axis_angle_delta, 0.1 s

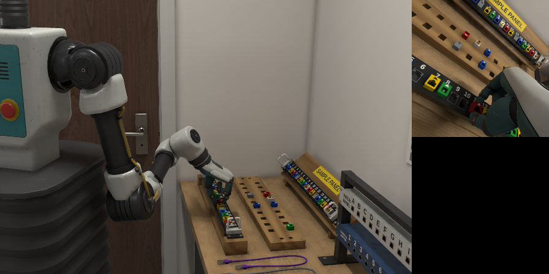R 390 -378 64, -1 0 -100, 40 -92 -1, 6, tips 15 31 124, 16 60 125, 6 45 63, -10 43 56, -22 42 51. Base. Camera -981 -706 677, 93 25 -28, 26 -96 1

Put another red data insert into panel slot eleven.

position: -0.1 0.0 -0.2; rotation: -0.17 -0.89 0.42 0.1; gripper: 0.0; thumb: 0.1 1.1 -0.3; index: 0.1 -1.1 -0.4; middle: 0.0 0.0 0.0; ring: 0.0 -0.1 0.0; little: 0.0 0.0 0.0
base: 0.0 0.0 0.0
